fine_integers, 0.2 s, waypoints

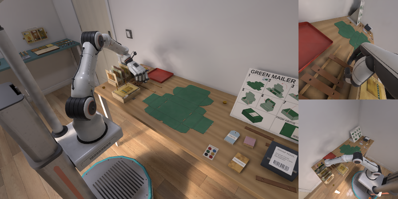R 637 172 44, 1 -4 -100, 4 -100 4, 4, tips 25 47 155, 26 82 156, 9 63 90, -14 59 80, -31 59 73. Base. Camera -144 -701 749, 55 58 -60, 66 -74 -10
63660,17199,4384,31055,614,118,436,2452,4673,15464,2560,8194,15641,923,6283,9037,-1421,5899,8046,-3103,5911,7272,0,0,0

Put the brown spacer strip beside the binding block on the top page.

62396,17693,6767,31168,479,133,21,2613,5892,14911,2761,7092,15131,924,6418,8906,-1415,6053,7995,-3081,5975,7217,0,1,0
